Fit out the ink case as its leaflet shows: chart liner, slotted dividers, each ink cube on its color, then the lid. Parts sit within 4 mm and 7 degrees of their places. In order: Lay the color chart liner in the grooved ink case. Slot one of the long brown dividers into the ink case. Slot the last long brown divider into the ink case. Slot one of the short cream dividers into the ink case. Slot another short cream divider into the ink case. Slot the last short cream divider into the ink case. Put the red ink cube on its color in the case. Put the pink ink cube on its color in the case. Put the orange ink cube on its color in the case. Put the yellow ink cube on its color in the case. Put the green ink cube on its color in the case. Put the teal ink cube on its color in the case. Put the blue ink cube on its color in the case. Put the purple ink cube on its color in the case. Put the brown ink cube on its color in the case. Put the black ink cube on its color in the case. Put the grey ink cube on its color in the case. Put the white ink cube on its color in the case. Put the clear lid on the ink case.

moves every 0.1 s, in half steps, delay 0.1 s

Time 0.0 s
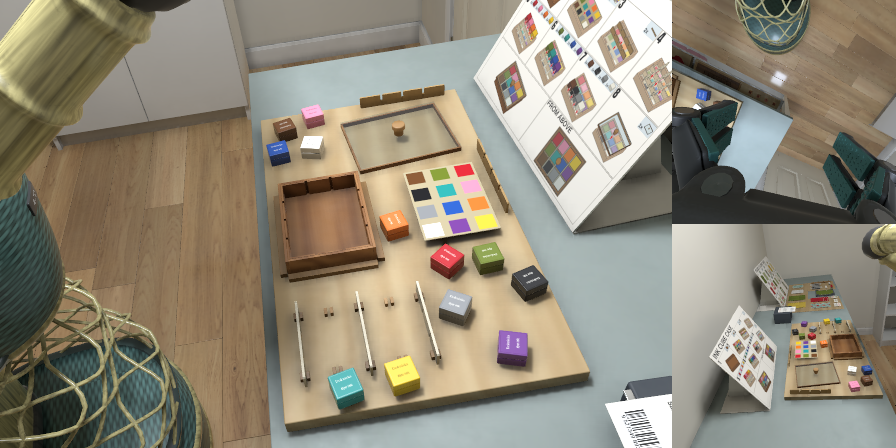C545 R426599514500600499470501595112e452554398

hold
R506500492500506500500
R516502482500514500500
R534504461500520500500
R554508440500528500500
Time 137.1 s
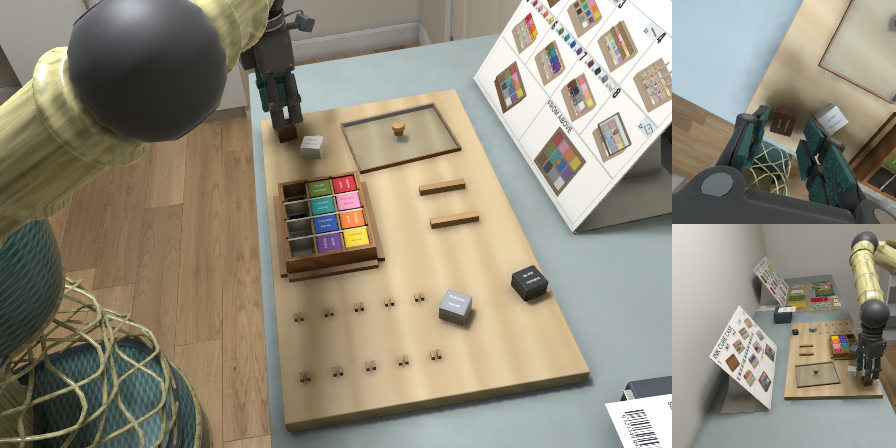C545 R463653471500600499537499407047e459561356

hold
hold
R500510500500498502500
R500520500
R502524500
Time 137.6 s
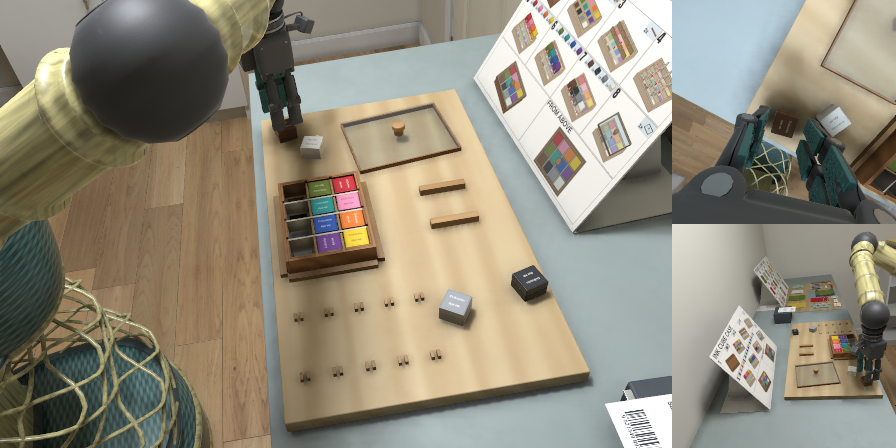C545 R463654472500600500538500407047e460562357

R500518500
R498512500
R500508500
hold
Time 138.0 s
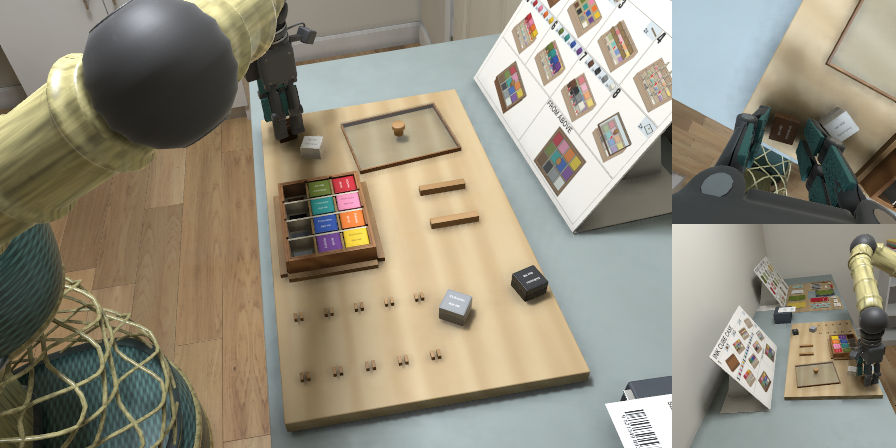C545 R463659471499600500538500407047e461564357

hold
R499498502500500500460
R499498502500500500460
R500500500500500500460
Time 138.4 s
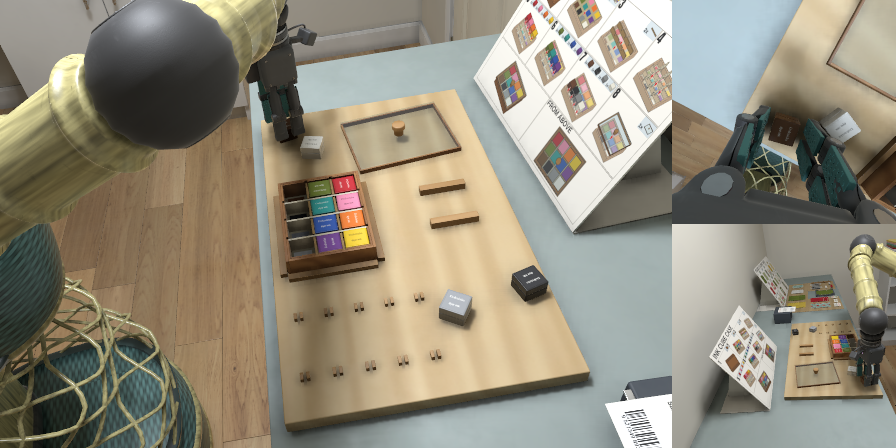C545 R463659472499600500538500407043e461564357

R500500500500500500465
hold
hold
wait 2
R500488500
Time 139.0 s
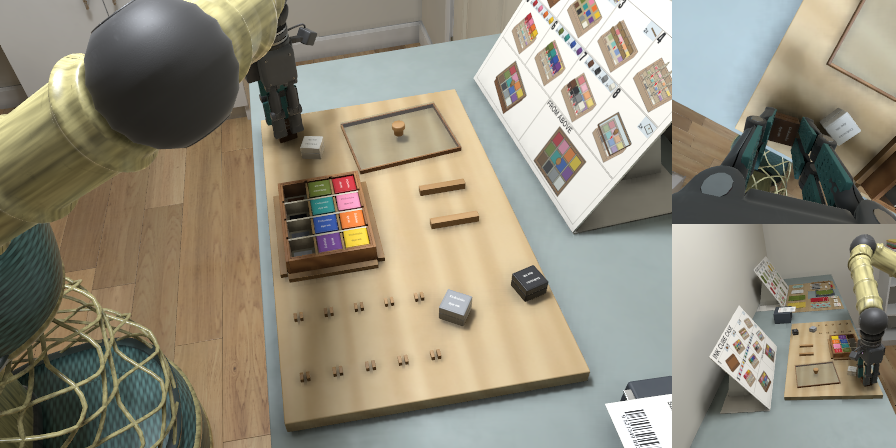C545 R463659472499600500538500407032e461564357

R500476500
R498460500
R499450496
R503446470498502500500
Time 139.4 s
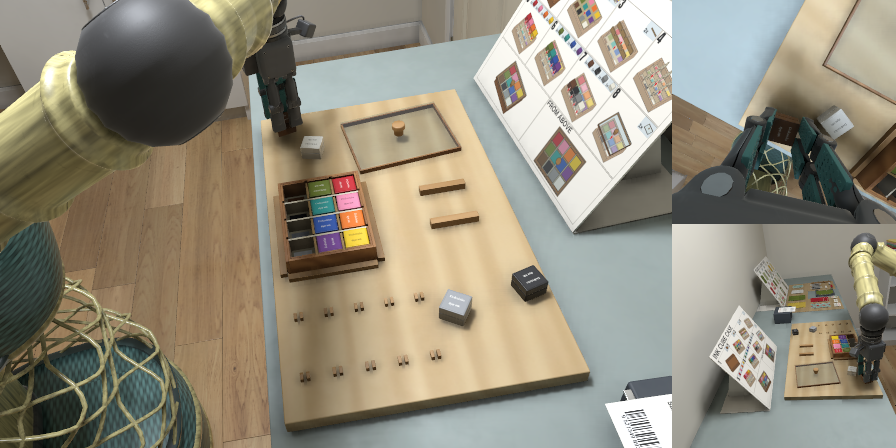C545 R463654472500600500538500407032e460562356

R509448442498506500500
R512462421500510500500
R514478410500512500500
R515490406498514500500e478512407
